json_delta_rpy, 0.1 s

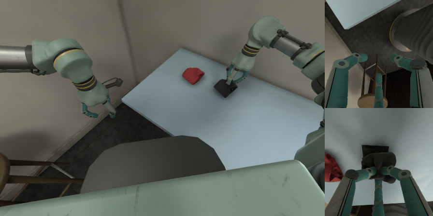R 518 -419 895, -9 11 -99, -99 -13 7, 9, tips 0 -13 145, 11 6 144, -11 5 144. L 401 175 931, 0 1 -100, -63 -78 0, 60, tips 0 38 147, 33 -19 147, -33 -19 147. Base. Head -8 56. Camera 96 -11 1365, 55 -8 -83, -14 -99 0

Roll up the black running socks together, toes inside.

{"right": {"position": {"x": 3.0, "y": -3.3, "z": -6.0}, "rotation": {"roll": 2.2, "pitch": 1.8, "yaw": 1.1}, "grip": 0.00}}
